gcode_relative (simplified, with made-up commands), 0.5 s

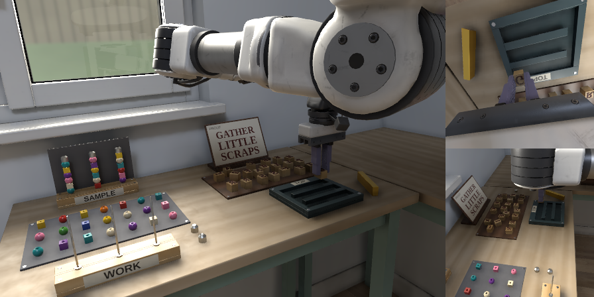R 491 -382 47, 0 0 -100, 35 94 0, 19. Base. Camera 129 339 336, 67 -69 -27, -72 -69 -6

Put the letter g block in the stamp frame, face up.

G91 G1 X-1.5 Y-0.2 Z-7.0 A0.0 B0.0 C0.5 S8.5
